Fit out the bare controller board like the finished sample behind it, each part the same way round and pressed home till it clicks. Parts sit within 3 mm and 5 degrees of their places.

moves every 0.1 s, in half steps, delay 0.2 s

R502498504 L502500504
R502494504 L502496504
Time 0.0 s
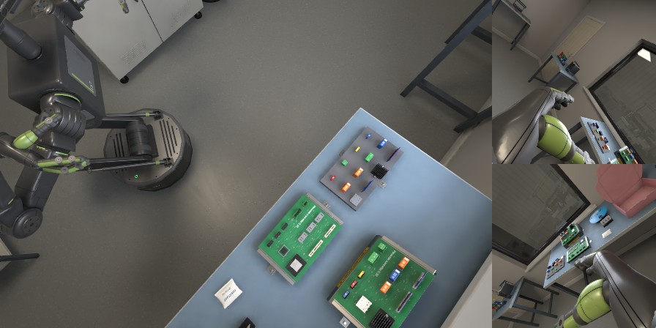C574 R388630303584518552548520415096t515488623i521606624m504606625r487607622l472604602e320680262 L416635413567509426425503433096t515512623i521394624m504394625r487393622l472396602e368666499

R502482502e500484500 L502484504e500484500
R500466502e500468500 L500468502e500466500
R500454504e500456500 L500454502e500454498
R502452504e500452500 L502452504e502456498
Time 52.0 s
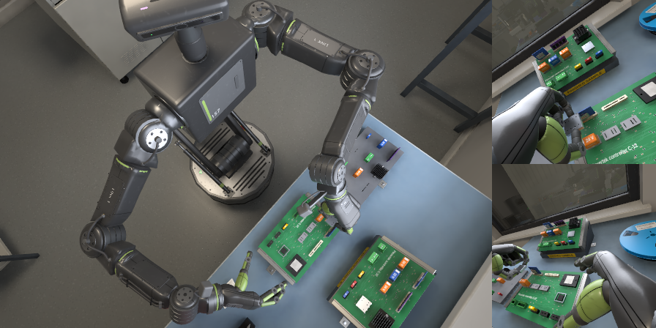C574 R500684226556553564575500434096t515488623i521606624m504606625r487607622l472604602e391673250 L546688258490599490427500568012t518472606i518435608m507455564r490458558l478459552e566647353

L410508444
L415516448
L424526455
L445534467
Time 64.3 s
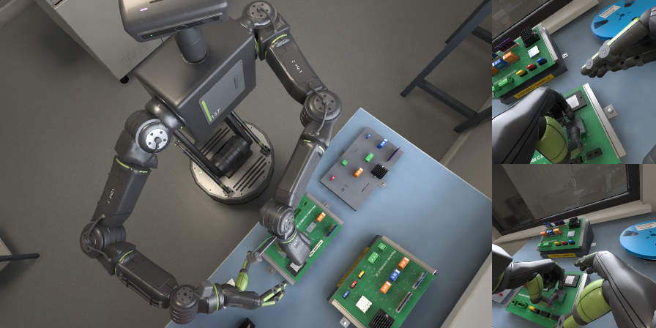C574 R500684226556553564575500434096t515488623i521606624m504606625r487607622l472604602e391673249 L515699238482598496424489564004t517467606i518440608m507457574r490460566l479461559e538650327

L500504504
L500502504i500500501
L500502502
hold
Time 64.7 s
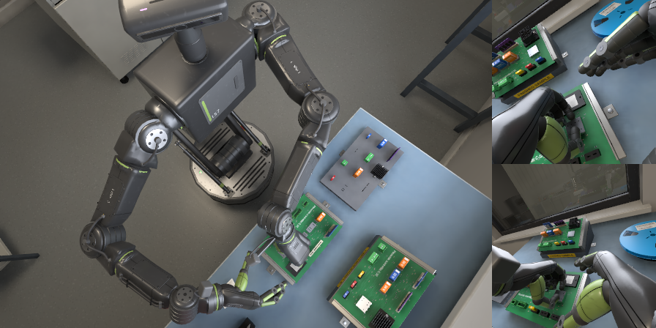C574 R500684226556553564575500434096t515488623i521606624m504606625r487607622l472604602e391673249 L515700238483598497424489564004t517467606i518440608m507457574r490460566l479461559e537650326

Li500499500
L500498504
hold
hold
Lt500506500i499493499
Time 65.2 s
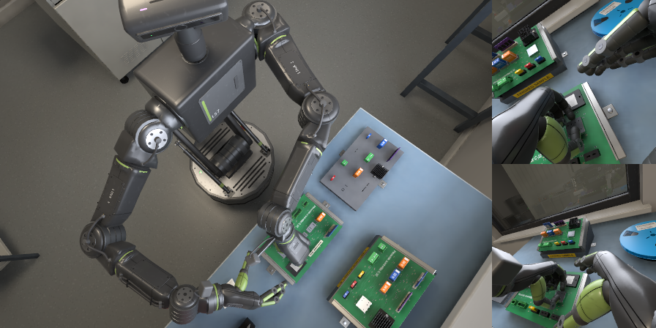C574 R500684226556553564575500434096t515488623i521606624m504606625r487607622l472604602e391673250 L515701238483598497424489564004t517467606i518440608m507457574r490460566l479461559e537651326

Lt499514501i498486499
Lt499515501i498484499
Lt499509500i498490500
L500498502t500501499i500499500
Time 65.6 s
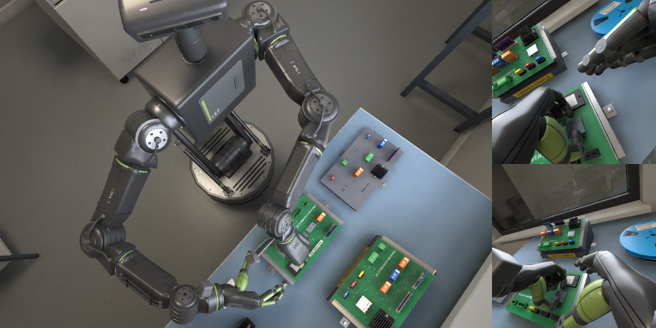C574 R500684226556553564575500434096t515488623i521606624m504606625r487607622l472604602e391673249 L515701238483598497424489564021t517479607i517428607m507456574r490460566l479461559e537651326

Lt500497500i500503501
Lt500497500
hold
Li500501500
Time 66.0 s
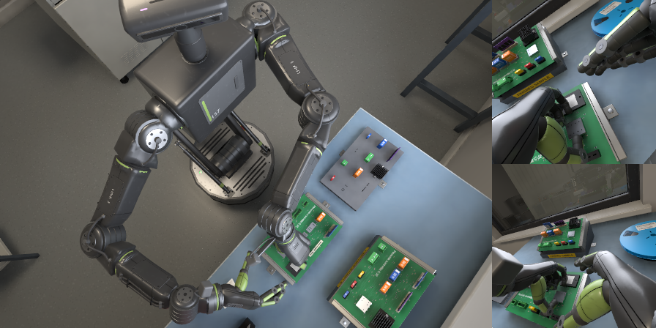C574 R500684226556553564575500434096t515488623i521606624m504606625r487607622l472604602e391673249 L515701238483598497424489564023t517479606i516427608m507456574r490460566l479461559e537651326

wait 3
L498486504
L498472504498500500500
L497464510494500505500
L492464517489502509500
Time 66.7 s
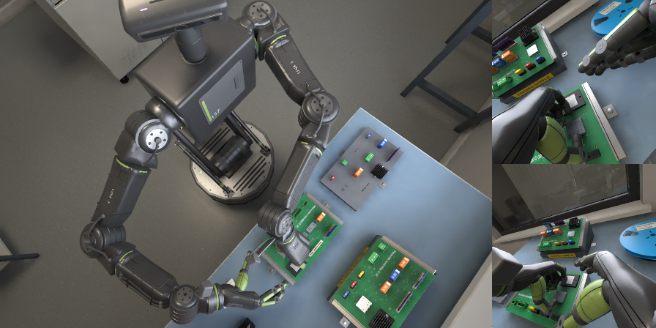C574 R500684226556553564575500434096t515488623i521606624m504606625r487607622l472604602e391673250 L515700238483598497424489564021t516478606i517428608m507456574r490460566l479461559e537650326

L488462521483502514500
L484460524481502516500e541478526
L484462522483502516500
L486468519485502513500
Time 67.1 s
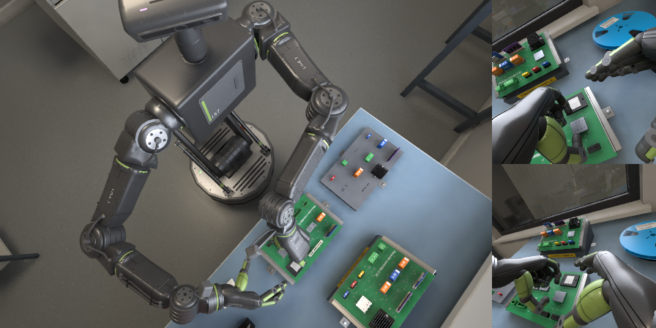C574 R500684226556553564575500434096t515488623i521606624m504606625r487607622l472604602e391674249 L513691240475596487425490566021t517478606i517428608m507456574r490460566l479461559e546646332

L489474515487502511500
L493482513491500509500e515490513
L497488508
hold
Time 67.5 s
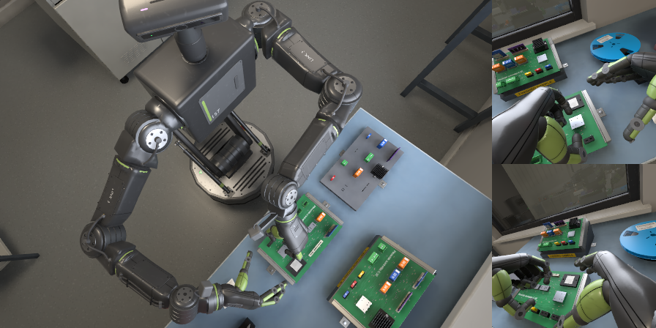C574 R500684226556553564575500434096t515488623i521606624m504606625r487607622l472604602e391674249 L510685243467592478427490567021t517478606i517428608m507456574r490460566l479461559e551645335

L500498504
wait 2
Lt501502504i499496506
Lt501510513i498486514
Lt501523517i498474516
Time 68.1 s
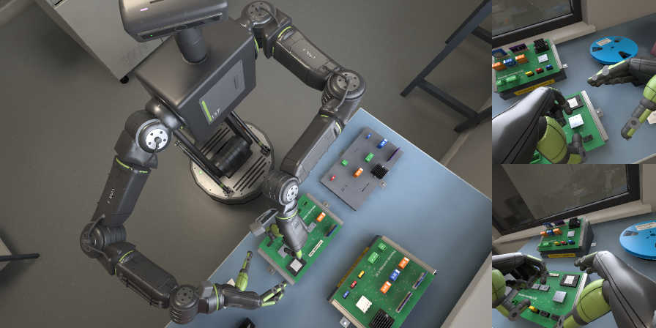C574 R500684226556553564575500434096t515488623i521606624m504606625r487607622l472604602e391673249 L509684244466591477427490567021t517478606i517428608m507456574r490460566l479461559e552644336

Lt501530512i500472509
Lt500525504
Lt497513500i501492499
hold
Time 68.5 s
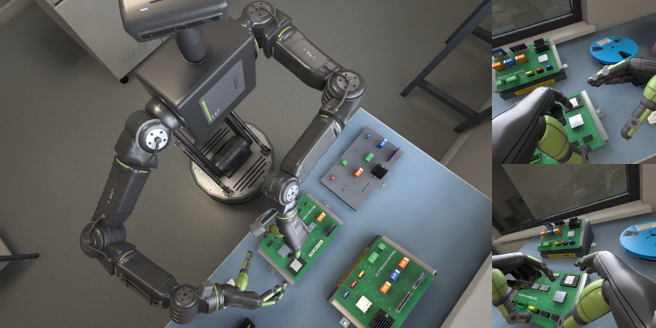C574 R500684226556553564575500434096t515488623i521606624m504606625r487607622l472604602e391673250 L509684244466591477427490567061t518504624i515399624m507456574r490460566l479461559e552644336

Lt498501500
hold
Lt500489501i500517502
L500502502i500518502
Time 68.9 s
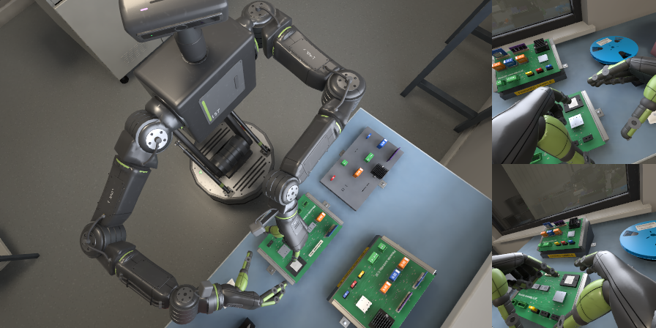C574 R500684226556553564575500434096t515488623i521606624m504606625r487607622l472604602e391673249 L509684244466591477427490567072t515512623i515394624m507456574r490460566l479461559e552644336

L500506502t500487501i500516501
L498508502t500489500i500511500
L498508504t500488500i500511500
L500510504t500488500i500505500
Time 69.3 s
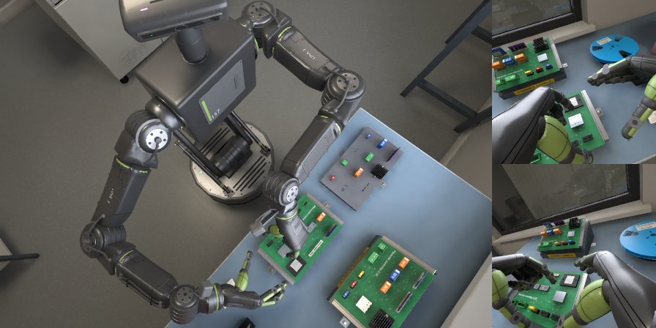C574 R500684226556553564575500434096t515488623i521606624m504606625r487607622l472604602e391673249 L509685244466591477427490567050t515499624i515412625m507456574r490460566l479461559e552644336

L502514502t500490500i500505500
L500516502t500495500i500506500r500500499
L498514504t500499500i500502500r499500500
L498512504t500496499i500506499
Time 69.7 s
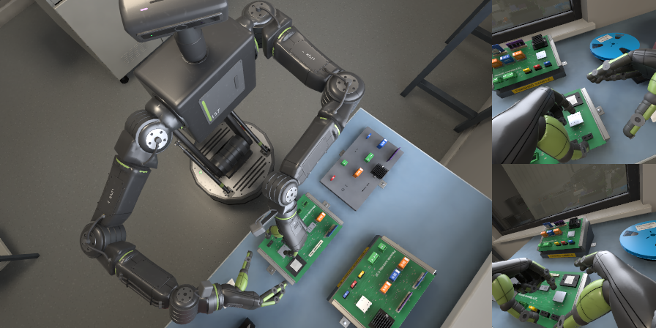C574 R500684226556553564575500434096t515488623i521606624m504606625r487607622l472604602e391673249 L509689244466591477427490567031t515485625i515422626m507456574r490460566l479461559e552646336

L500512502t500499500i500498500
L500510502
L500508504
L500508504
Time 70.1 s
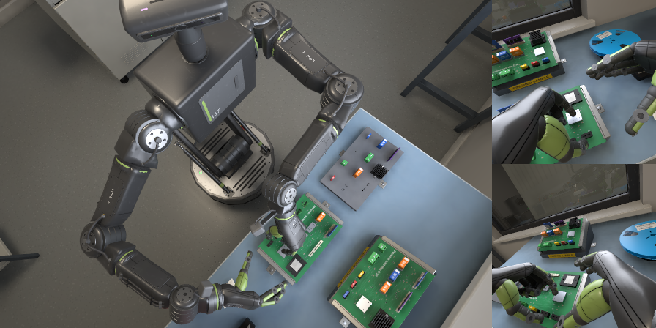C574 R500684226556553564575500434096t515488623i521606624m504606625r487607622l472604602e391673249 L509692244466591477427490567028t515483624i515425625m507456574r490460566l479461559e552647336

L500506502
L500504502
hold
L500500504
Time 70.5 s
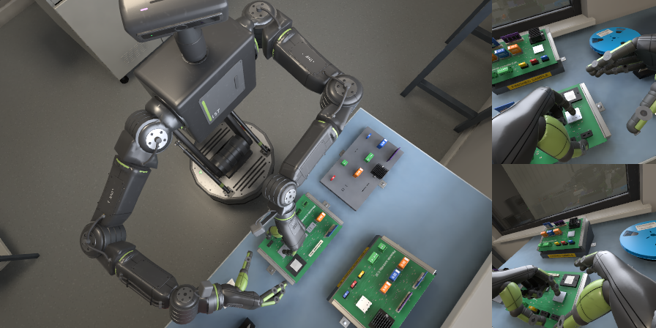C574 R500684226556553564575500434096t515488623i521606624m504606625r487607622l472604602e391673249 L509694244465591477427490567030t515484624i515422626m507456574r490460566l479461559e552649336

hold
hold
hold
L498504502
L498510502
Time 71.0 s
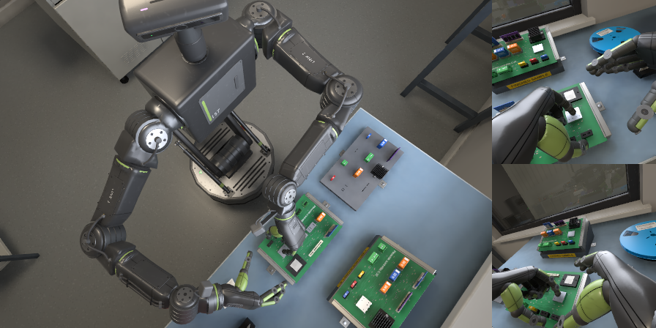C574 R500684226556553564575500434096t515488623i521606624m504606625r487607622l472604602e391673249 L509694244465591477427490567030t515484624i515422626m507456574r490460566l479461559e552649336

L500514504
L500520504
L498526504i499499500
L498532504
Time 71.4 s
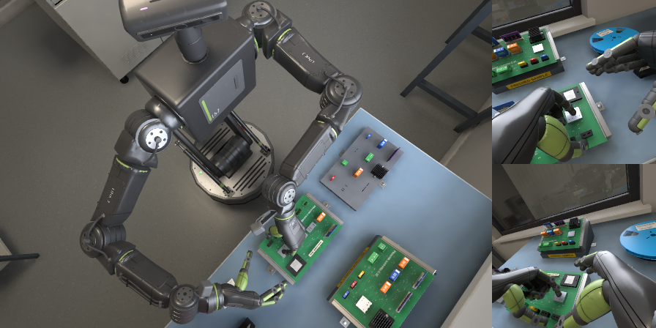C574 R500684226556553564575500434096t515488623i521606624m504606625r487607622l472604602e391674249 L510695244466591475427491567029t515484624i516424625m507456574r490460566l479461559e552650336

L497538506i498497501
L497542506i498496501
L495542507i497494501
L495538507
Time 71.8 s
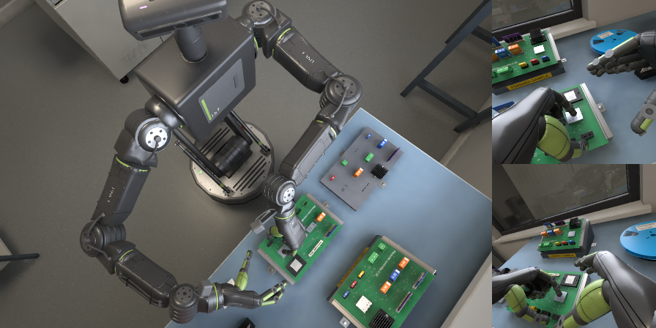C574 R500684227556553564575500434096t515488623i521606624m504606625r487607622l472604602e391674249 L510696243467591473426494567028t515484625i517426624m507456574r490460566l479461559e552650337

L493520507i496493502
L494502505i496493502
L496492502i496494502
L500486504
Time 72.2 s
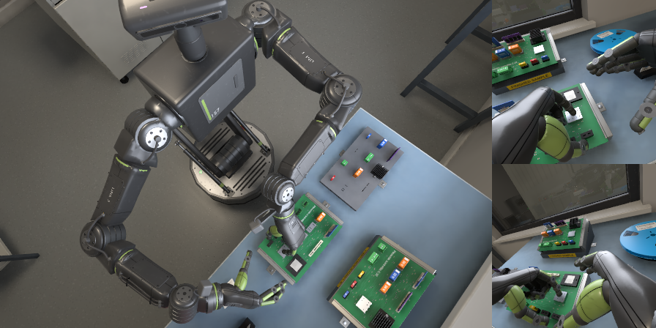C574 R500684226556553564575500434096t515488623i521606624m504606625r487607622l472604602e391674250 L509695244467591474427492568030t515484625i515423626m507456574r490460566l479461559e552649336

L500482504i499495500
L500478504i501501499
Li502504499
hold
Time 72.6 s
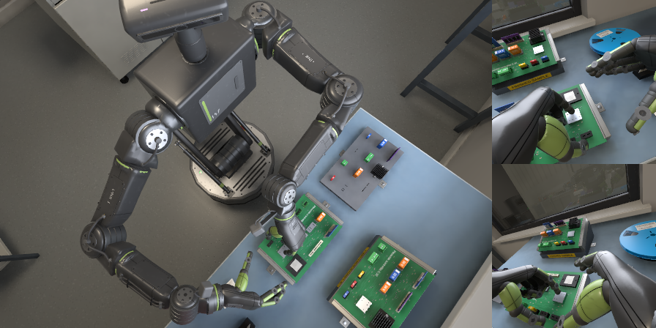C574 R500684226556553564575500434096t515488623i521606624m504606625r487607622l472604602e391674249 L509693244466591476427490567032t515484625i513418626m507456574r490460566l479461559e552648336

hold
hold
hold
L505486508
L515474513
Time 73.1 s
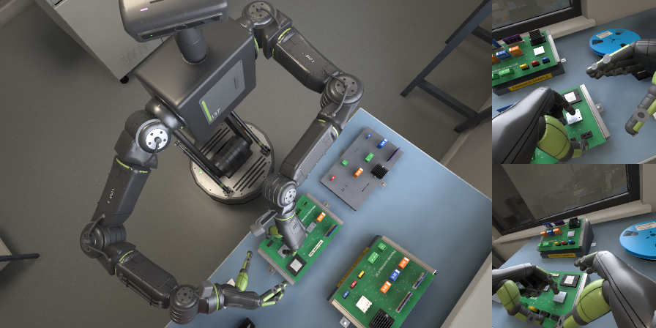C574 R500684226556553564575500434096t515488623i521606624m504606625r487607622l472604602e391673249 L509692244466591477427490567030t515484625i515422626m507456574r490460566l479461559e552647336

L534472525498500498500
L550476538
L569480548498500500500
L579486555498500500500
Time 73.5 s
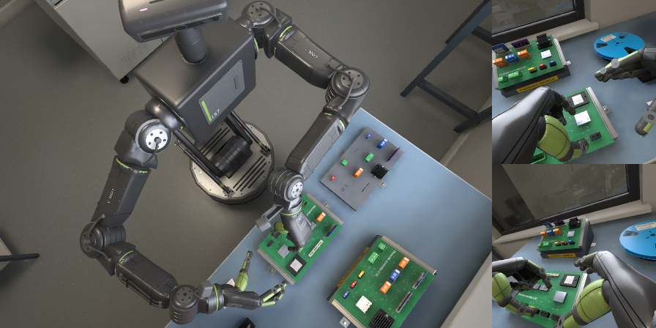C574 R500684226556553564575500434096t515488623i521606624m504606625r487607622l472604602e391673249 L516687248466591476427491567030t515484625i515422626m507456574r490460566l479461559e558645342

L586490558496498498500
L586492558
L586496560498500498500
L586498560498500498500
